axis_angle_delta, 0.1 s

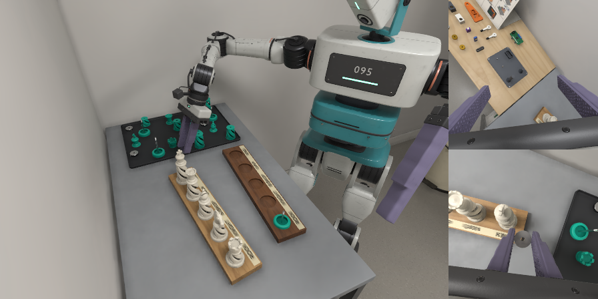R 457 -457 928, 35 -14 -93, -36 -93 0, 32. L 701 186 1220, 55 -14 -82, 38 -83 40, 128. Camera 1008 80 1506, -65 -44 -62, -55 84 -1

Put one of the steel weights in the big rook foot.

right position: 0.6 5.5 0.4; rotation: 0.06 -0.09 0.99 4.5; gripper: 0.1
left position: 0.0 0.0 0.0
